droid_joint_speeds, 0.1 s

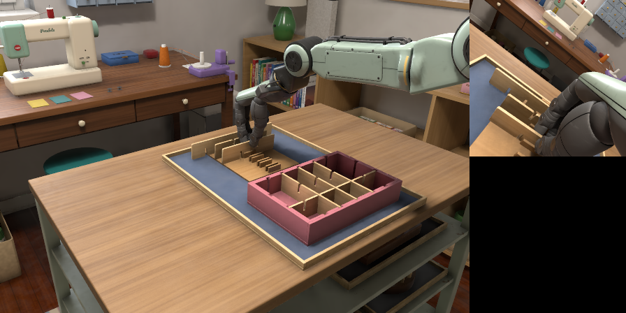R joints 5 28 54 -5 -42 7, 779 -56 916, 8 -1 -100, 98 -17 8, 1, tips 20 45 149, 31 65 151, 8 65 150, -14 48 79. Torso joints 837. Base. Camera 162 653 1330, 61 -65 -44, -72 -69 2

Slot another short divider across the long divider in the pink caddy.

[0.00, -0.01, 0.05, 0.01, -0.05, -0.01, 1.00, 0.010, 0.112, -0.060, -0.013, -0.045, -0.021, 0.001, -0.053, -0.029, 0.000, 0.000, -0.020, 0.000, 0.000, 0.000, 0.00]
